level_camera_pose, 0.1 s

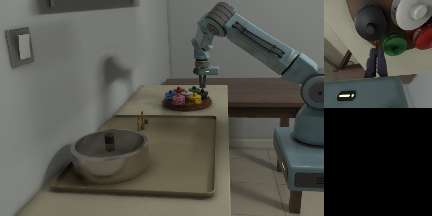R 170 380 1520, -1 100 0, -99 -1 16, 4. Base. Camera 457, -2 30 95, 100 5 0
R543595630499600500401499516004 B500500500

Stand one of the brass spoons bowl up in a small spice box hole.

R543596630499600500401499516000
